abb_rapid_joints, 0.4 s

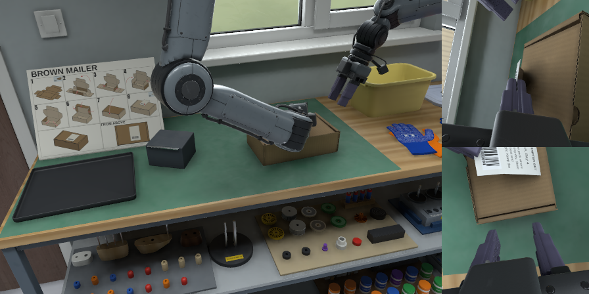R joints 25 48 -59 103 -60 -20 25, 333 -151 947, -4 42 -91, 100 9 0, 46. L joints -12 21 -72 87 47 6 -66, 282 -15 928, 86 -43 -27, -30 -2 -95, 0. Torso joints 646. Base. Camera -637 348 1376, 87 -10 -49, -15 -99 -6
T_ROB_R: MoveAbsJ [25.0,47.7,-58.9,103.2,-60.1,-20.1,24.5], vmax, fine, tool0;
T_ROB_R: g_MoveTo 46.5;
T_ROB_L: MoveAbsJ [-12.0,20.7,-72.4,86.9,47.1,6.3,-65.7], vmax, fine, tool0;
T_ROB_L: g_MoveTo 0.3;
Set_torso [646.0];
Set_base [0.0,0.0,0.0];

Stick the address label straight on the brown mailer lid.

T_ROB_L: MoveAbsJ [-12.4,17.6,-71.8,78.8,47.1,10.8,-62.8], vmax, fine, tool0;
T_ROB_L: g_MoveTo 0.0;
Set_base [0.1,0.0,0.0];
